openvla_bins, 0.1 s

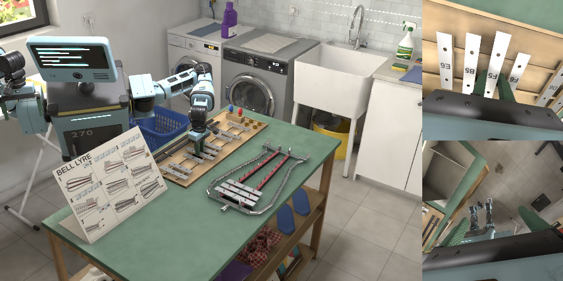R -704 -97 1637, 0 86 51, -96 14 -25, 110. L -55 54 2071, 0 86 51, -60 41 -69, 24. Base. Camera 1145, 0 -86 -51

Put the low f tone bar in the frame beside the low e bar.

128 128 128 128 128 128 255 130 120 120 128 128 128 1 128 128 128
